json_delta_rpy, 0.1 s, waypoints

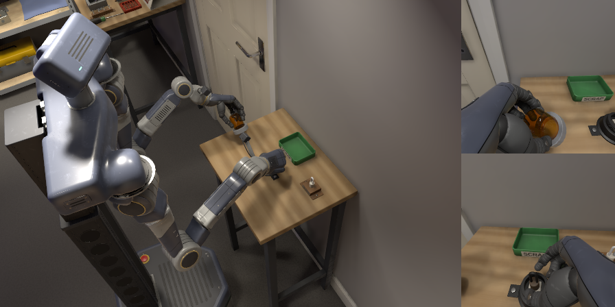R 511 -5 65, 4 63 -78, 100 -7 0, 18, tips 15 24 124, 16 70 125, 7 44 74, -10 40 66, -22 39 60. L 466 179 100, 20 -55 -81, -94 -35 0, 33, tips 15 -23 124, 22 -72 126, 4 -70 126, -13 -63 121, -28 -65 109. Base. Camera 171 -856 1197, 15 63 -76, 93 -35 -10

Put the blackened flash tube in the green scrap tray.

{"right": {"position": {"x": -0.2, "y": 1.6, "z": -8.3}, "rotation": {"roll": 0.0, "pitch": -0.1, "yaw": -0.1}, "thumb": {"thumb_x": 0.2, "thumb_y": 0.1, "thumb_z": 0.2}, "index": {"index_x": -0.1, "index_y": 0.2, "index_z": 0.0}, "middle": {"middle_x": -0.1, "middle_y": 0.1, "middle_z": -0.5}, "ring": {"ring_x": -0.1, "ring_y": 0.8, "ring_z": -0.2}, "little": {"little_x": 0.2, "little_y": 0.0, "little_z": 0.1}}, "left": {"position": {"x": 0.0, "y": -0.2, "z": 0.1}, "rotation": {"roll": 0.1, "pitch": -0.1, "yaw": -0.1}, "grip": 0.20, "thumb": {"thumb_x": 3.9, "thumb_y": -32.1, "thumb_z": -11.0}, "index": {"index_x": -1.7, "index_y": 23.0, "index_z": -7.1}, "middle": {"middle_x": 0.6, "middle_y": 12.1, "middle_z": -4.1}, "ring": {"ring_x": 0.0, "ring_y": 0.1, "ring_z": 0.0}, "little": {"little_x": 0.1, "little_y": 0.1, "little_z": 0.0}}, "base": {"forward": -0.3, "left": 0.1, "turn_left": 0.0}}
